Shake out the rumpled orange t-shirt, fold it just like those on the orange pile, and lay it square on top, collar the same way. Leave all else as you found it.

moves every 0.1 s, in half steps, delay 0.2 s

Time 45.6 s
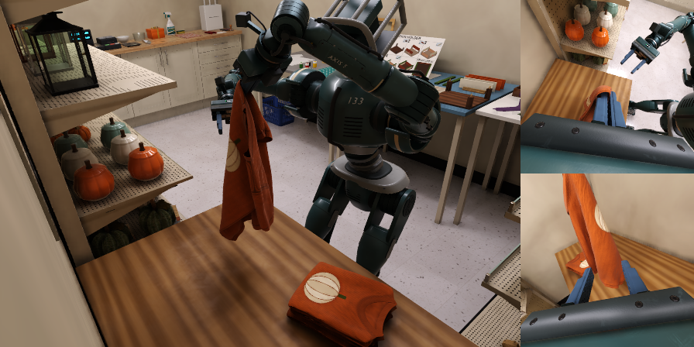C529 R470603500508530405400500492050e472598626 L486561452455574550576503565002e572561432

L499504494472512494500
L499502494472512494500
L499504494472512496500
L499504494470512496500e488476529
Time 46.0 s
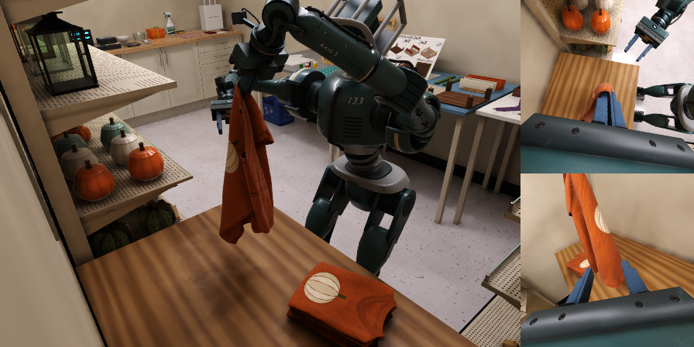C529 R470603500508530405400500492050e472598626 L485561451462584538582511557002e567557439

L499502492470512496500
L497502494472512496500
L497502492472512496500
L497502492472512496500
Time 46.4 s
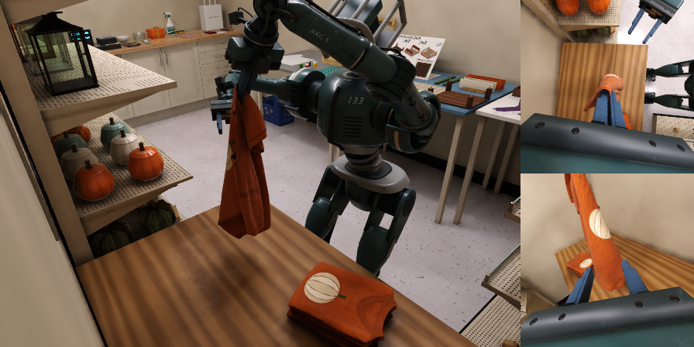C529 R470603500508530405400500492050e472597626 L485562450469593520588520544002e564553445

L499500494472512496500
L499502494472512494500
L497500492472512494500
L497500492472514496500
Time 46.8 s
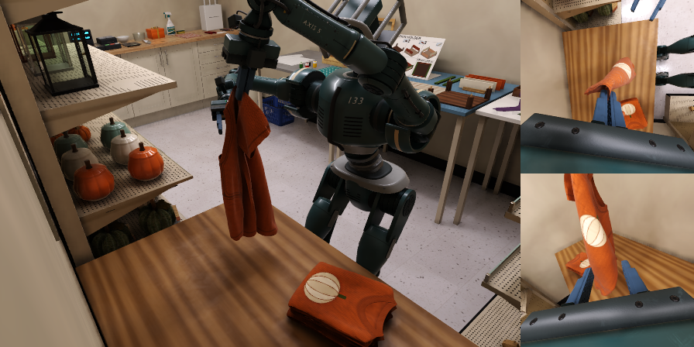C529 R470603500508530405400500492050e472597626 L485563448473596504592524532002e561551450

L497500492472512496500
L497500492472512496500
L497498494472512496500
L497498494470512496500e503488516
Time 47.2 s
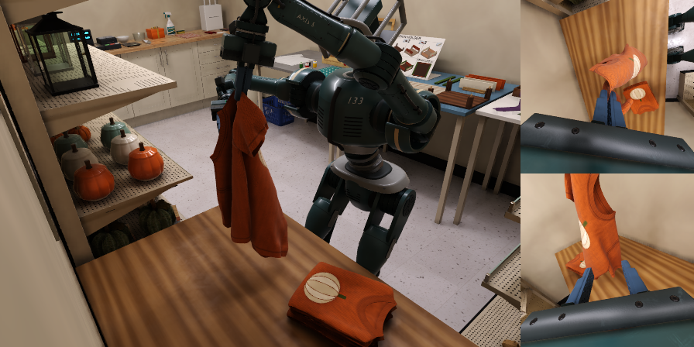C529 R470603500508530405400500492050e472597626 L484563446477596484595525516002e560549454

L497498492470514496500
L497498492472514494500
L497498494474512494500
L495498494472512496500
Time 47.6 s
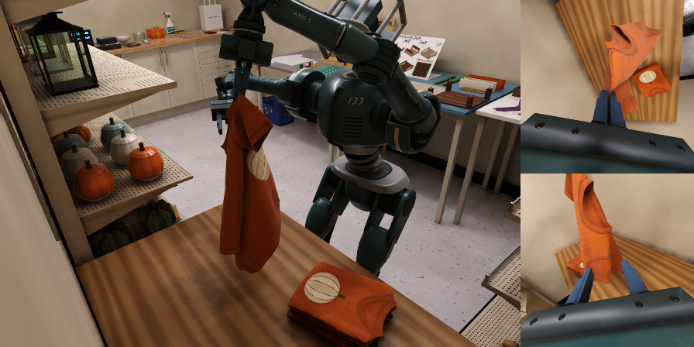C529 R470603500508530405400500492050e472598626 L483562444478592467597524502002e561547456

L495496494472512496500
L497496494472512496500
L497496494472512496500
L495496492472512496500e510488505
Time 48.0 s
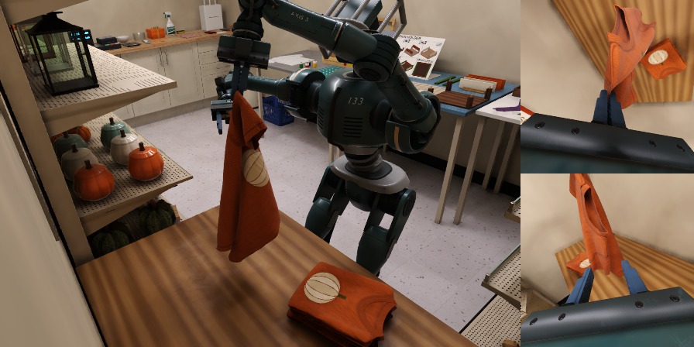C529 R470603500508530405400500492050e472598626 L482562443478584450598519489002e562546458

L495496492472512496500e509486507
L496496496472512494500
L496496496474512494500
L494496496474512496500
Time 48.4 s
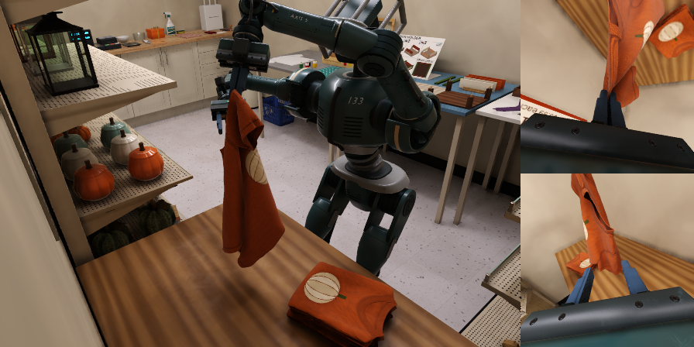C529 R470603500508530405400500492050e472597626 L481561441476572435597511477002e564543459

L494496496476512496500
L496496496482510497500
L498496498488506497500
L498498500494502500500
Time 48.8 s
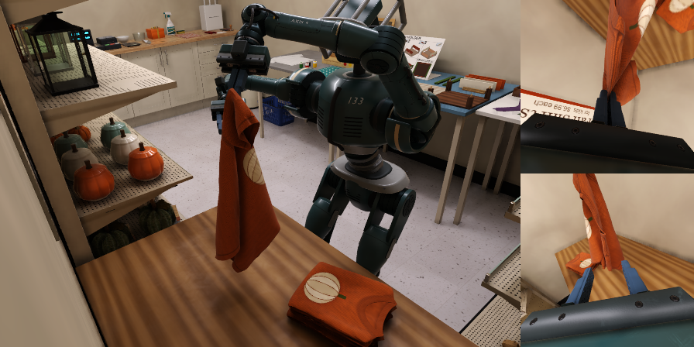C529 R470603500508530405400500492050e472597626 L480560440472560425594502467002e565542459

hold
L500500500
hold
hold
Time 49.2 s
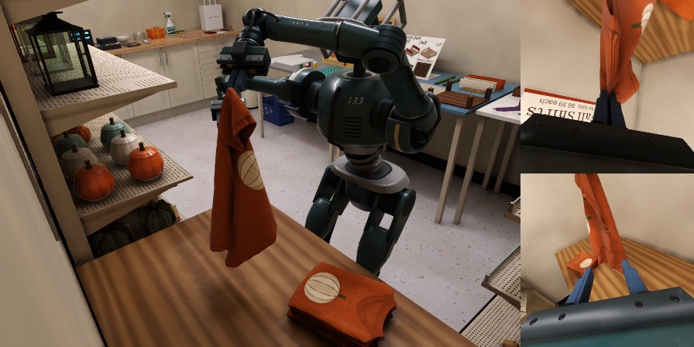C529 R470603500508530405400500492050e472597626 L480560440471558423594500465002e565542459

hold
hold
hold
hold
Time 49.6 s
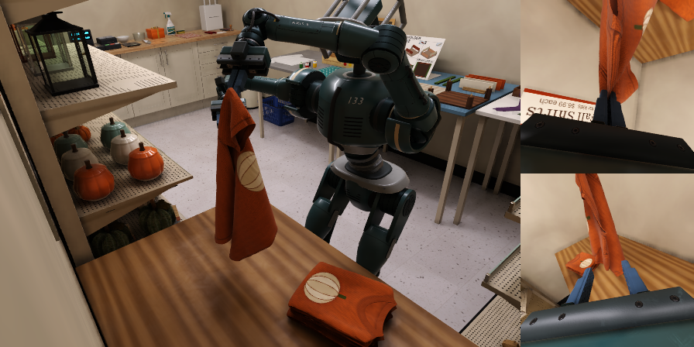C529 R470603500508530405400500492050e472597626 L480560440471558423594500465002e565542459

hold
hold
hold
hold
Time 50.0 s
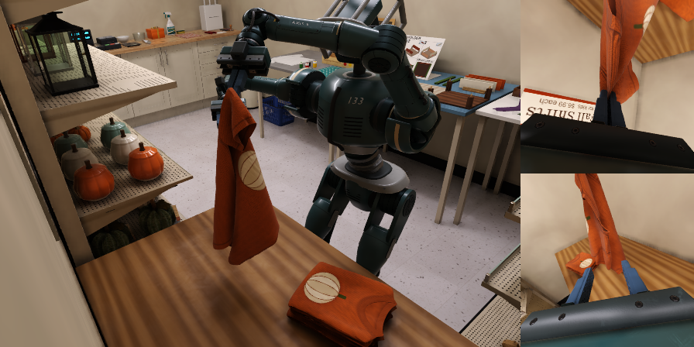C529 R470603500508530405400500492050e472597626 L480560440471558423594501465002e565542459

hold
hold
hold
hold
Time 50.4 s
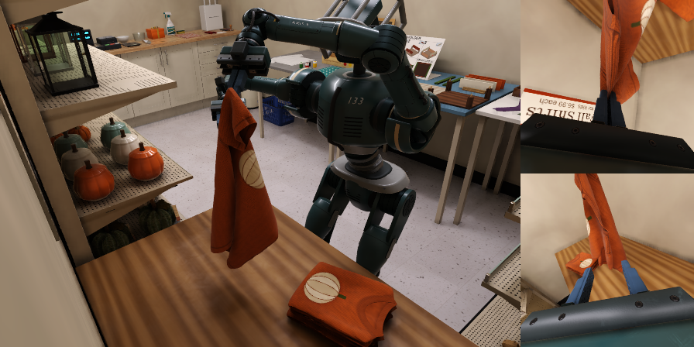C529 R470603500508530405400500492050e472597626 L480560440471558424594501465002e565542459

hold
hold
hold
hold
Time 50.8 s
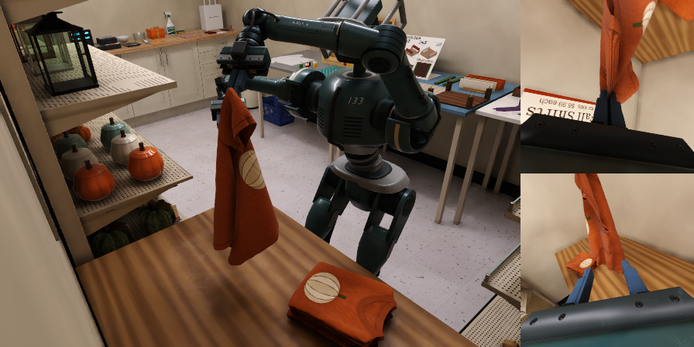C529 R470603500508530405400500492050e472597626 L480560440471558423594501465002e565542459

hold
hold
hold
hold
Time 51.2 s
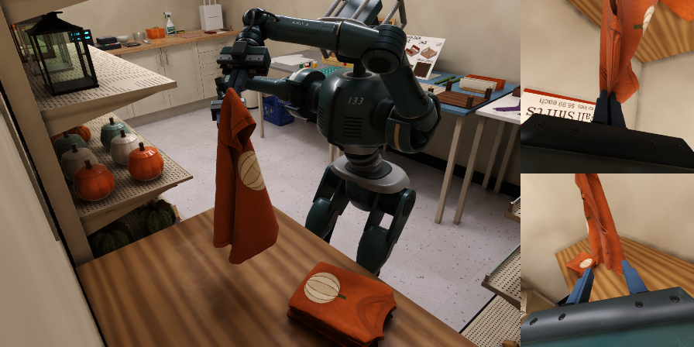C529 R470603500508530405400500492050e472597626 L480560440471558423594501465002e565542459

hold
hold
hold
hold
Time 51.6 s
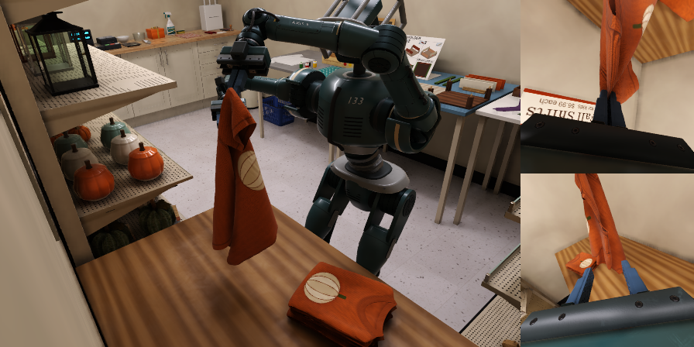C529 R470603500508530405400500492050e472597626 L480560440471558423594501465002e565542459

hold
hold
hold
hold
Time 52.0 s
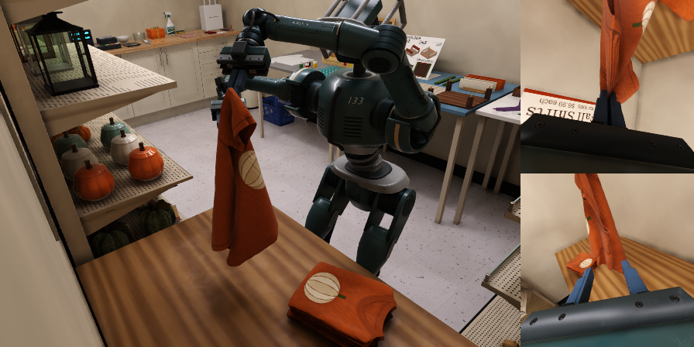C529 R470603500508530405400500492050e472597626 L480560440471558423594501465002e565542459

hold
hold
hold
hold
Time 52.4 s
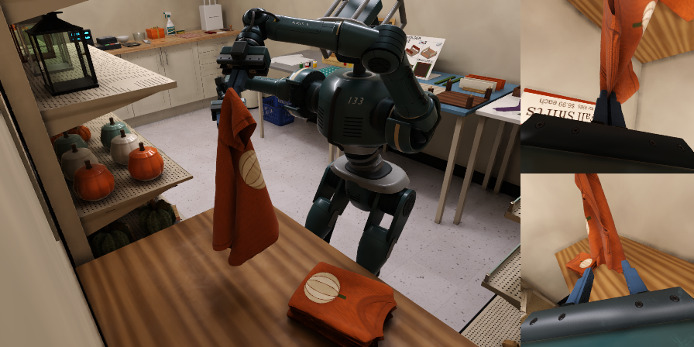C529 R470603500508530405400500492050e472597626 L480560440471558423594501465002e565542459

hold
hold
hold
hold
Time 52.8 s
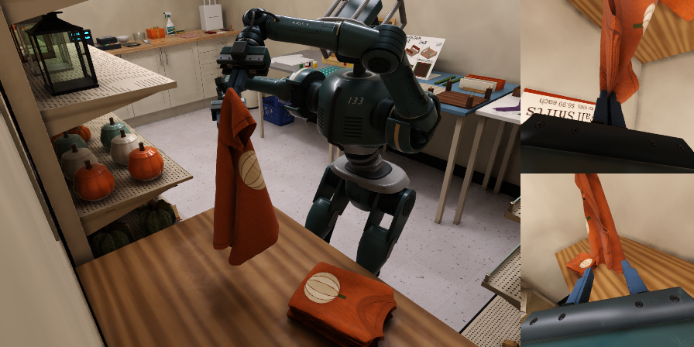C529 R470603500508530405400500492050e472597626 L480560440471558423594501465002e565542459

hold
R500500498
R501506490502498500500
R502512480504494500500
R503520466504492500500
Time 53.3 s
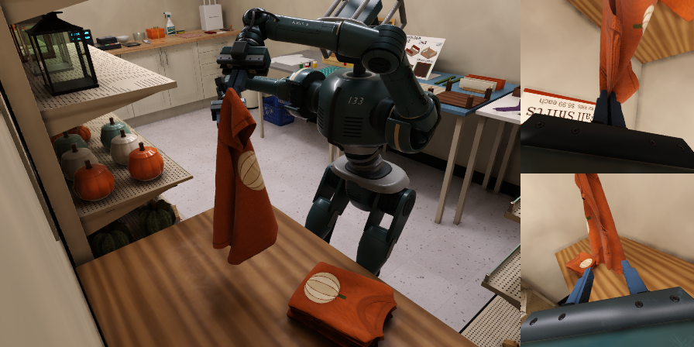C529 R470603500508531405400500492050e471597625 L480560440471558423594501465002e565542459

R502526454506492500497e470490453
R502530448506492502500
R503532444506490502500
R501534444508490501500
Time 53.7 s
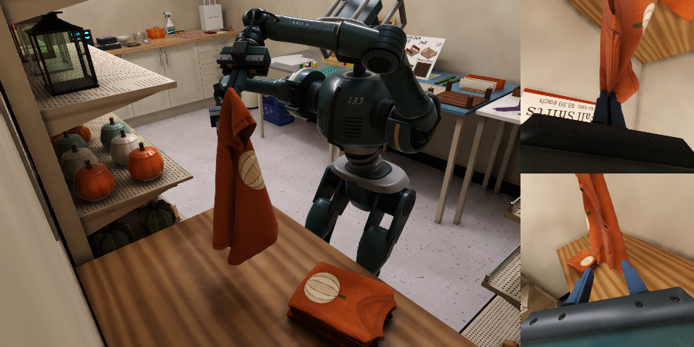C529 R471609490514535407401500485047e464596615 L480560440471558423594501465002e565542459

R501534444508490501500
R502530446506492502500
R502528454506492502500
R501522464504494500500
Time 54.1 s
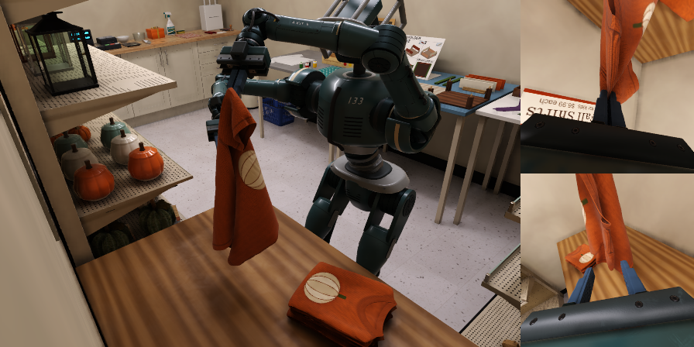C529 R471615479520540410402500478047e458597601 L480560440471558423594500465002e565542459

R502514474502496500500
R501506488
hold
hold
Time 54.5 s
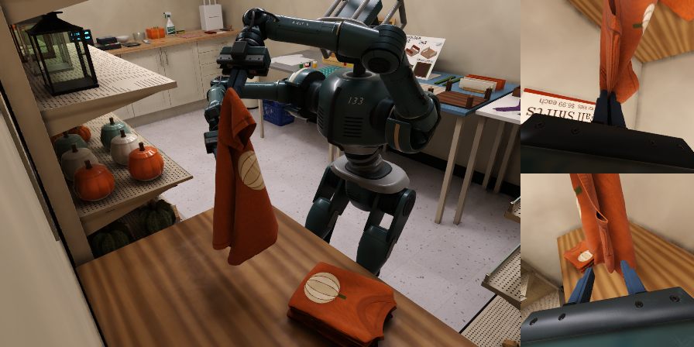C529 R472620471524542413403500474047e457598594 L480560440471558423594500465002e565542459

R500500500
R500500498500500500497
R500502494
R503506490
R503510482
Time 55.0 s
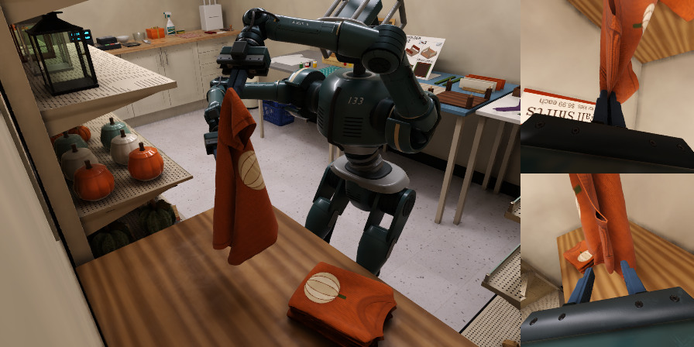C529 R472620471524542412403500474044e456598594 L480560440471558423594501465002e565542459

R504512476
R506514470
R507514468
R507516468500500500497e497492468
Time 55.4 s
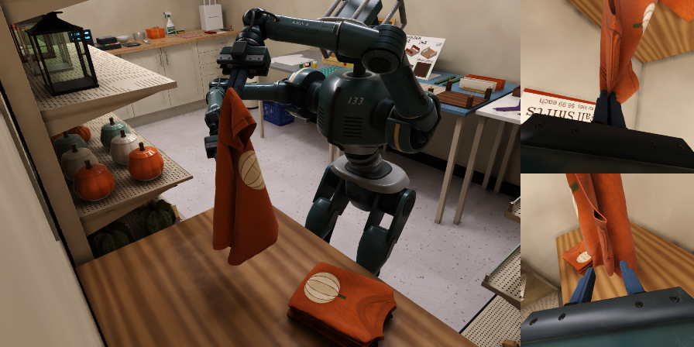C529 R473622467524542413403500474044e456598589 L480560440471558423594501465002e565542459

R508516471e497494468
R506512472 Le502498502
R506514474
R504510480
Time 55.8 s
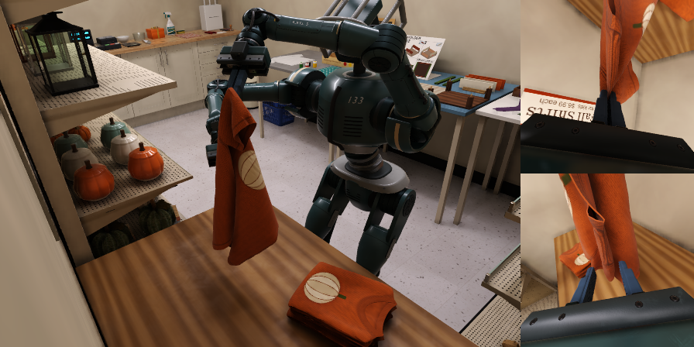C529 R474625460524542413404500474041e455598582 L480560440471558423594501465002e565541459

R503504486 L500498500498500500500
R502504494
R500502498
hold
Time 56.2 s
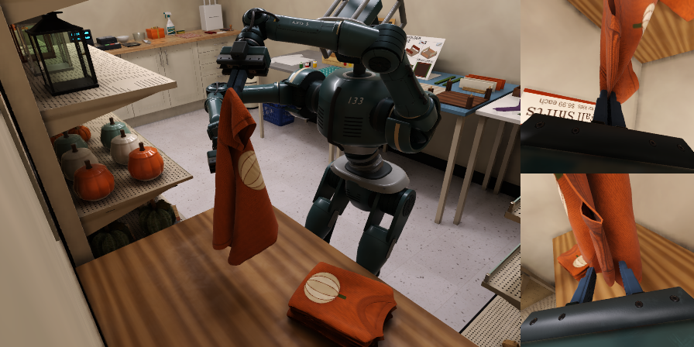C529 R475628456524542413404500474041e455599578 L480560440471557423594500465002e565542459

hold
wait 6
R500500498500502500489
R501504492
R503506488
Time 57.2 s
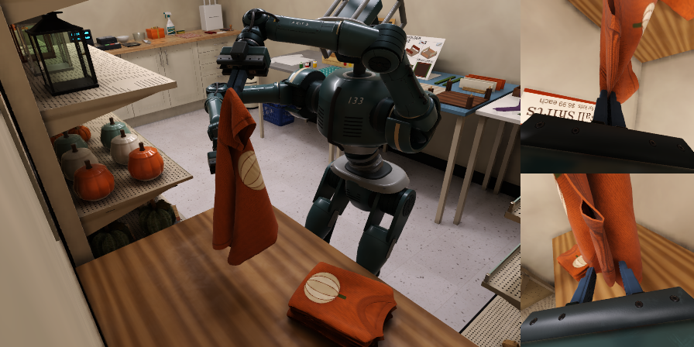C529 R475628456524542412403500474041e455599578 L480560440472557423594500465002e565542459

R503506492
hold
hold
R500500500500500500470
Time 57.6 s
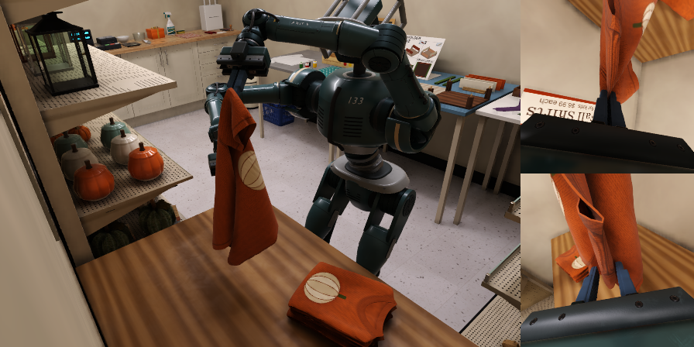C529 R476628454523542412403500475030e455599576 L480560440472557423594500465002e565542459

hold
hold
hold
hold
